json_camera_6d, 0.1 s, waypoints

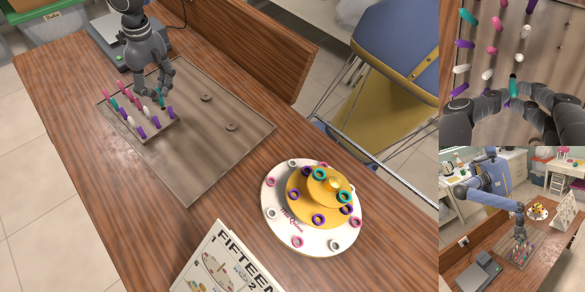R -180 -163 646, 1 51 86, 59 -70 41, 3, tips 0 -14 176, 15 16 178, -15 8 176. Camera 594, 0 -50 -86
{"arm": {"position": [-0.180, -0.163, 0.646], "rotation": [-0.807, -0.508, 0.303, 0.591, -0.698, 0.405], "gripper": 0.003, "thumb": [0.000, -0.014, 0.176], "index": [0.015, 0.016, 0.178], "middle": [-0.015, 0.008, 0.176]}}

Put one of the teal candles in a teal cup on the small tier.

{"arm": {"position": [-0.166, -0.177, 0.605], "rotation": [-0.807, -0.507, 0.303, 0.591, -0.699, 0.403], "gripper": 0.000, "thumb": [0.000, -0.010, 0.174], "index": [0.015, 0.012, 0.176], "middle": [-0.015, 0.007, 0.176]}}
